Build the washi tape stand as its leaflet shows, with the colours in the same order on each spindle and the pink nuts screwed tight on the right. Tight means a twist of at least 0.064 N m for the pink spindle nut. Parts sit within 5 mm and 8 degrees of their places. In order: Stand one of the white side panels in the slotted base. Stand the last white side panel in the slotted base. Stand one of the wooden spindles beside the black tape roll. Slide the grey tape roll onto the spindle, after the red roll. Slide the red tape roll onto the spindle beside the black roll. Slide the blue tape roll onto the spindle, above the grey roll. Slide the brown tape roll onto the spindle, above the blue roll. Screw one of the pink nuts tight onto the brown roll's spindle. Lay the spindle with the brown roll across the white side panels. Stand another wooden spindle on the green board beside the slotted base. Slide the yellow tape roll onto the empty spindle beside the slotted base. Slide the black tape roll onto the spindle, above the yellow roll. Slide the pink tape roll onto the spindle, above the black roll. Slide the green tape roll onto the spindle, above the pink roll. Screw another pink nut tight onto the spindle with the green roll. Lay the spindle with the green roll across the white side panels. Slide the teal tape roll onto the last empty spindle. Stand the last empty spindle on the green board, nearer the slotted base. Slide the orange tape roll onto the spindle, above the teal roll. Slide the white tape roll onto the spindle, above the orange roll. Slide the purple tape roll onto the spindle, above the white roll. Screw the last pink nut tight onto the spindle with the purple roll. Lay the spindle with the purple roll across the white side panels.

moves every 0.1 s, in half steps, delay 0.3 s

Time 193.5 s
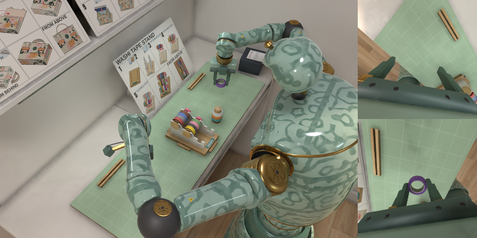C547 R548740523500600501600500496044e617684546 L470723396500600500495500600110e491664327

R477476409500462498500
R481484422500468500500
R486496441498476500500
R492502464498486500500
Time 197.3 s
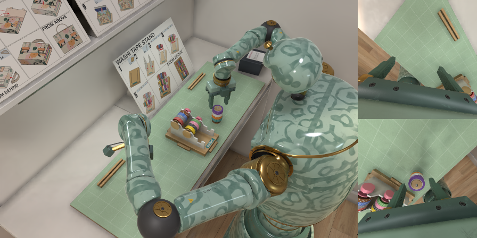C547 R544739494500600500595500532060e598682542 L470723396500600500495500600110e491664327

R519504603500534500500
R520506605500534500500
R520508605500536500500
R520510605502536500500
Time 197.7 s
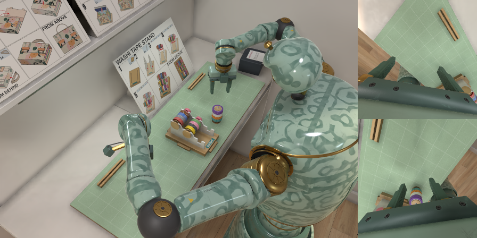C547 R547738515500600500600500507060e614682545 L470723396500600500495500600110e491665327

R518510605502534500500
R519510603502534500500
R518512605502536498500
R518514605502536498500
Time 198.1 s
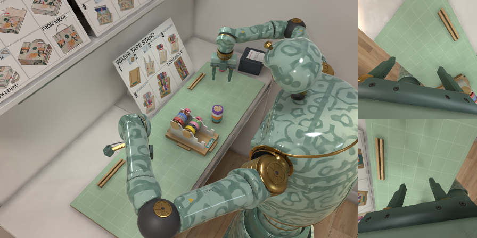C547 R551741539500600499598500481060e624682546 L470723396500600500495500600110e491665327

R517516602502534500500
R517518602502534500500
R516522596502532500500
R513524575502524500500
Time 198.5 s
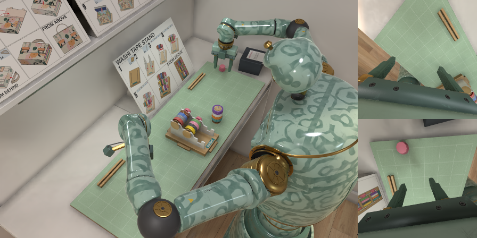C547 R555744561500600499589499455060e625684546 L470723396500600500495500600110e491664327

R509522552502516500500
R504512525502510500500
hold
R498500500
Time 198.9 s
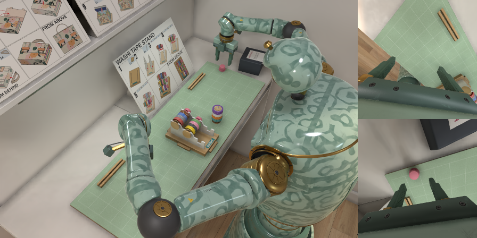C547 R557749578500600499579499439060e622686546 L470723396500600500495500600110e491664327

hold
R500500500500496500500
R500502500500482500500
R500508500502468500500
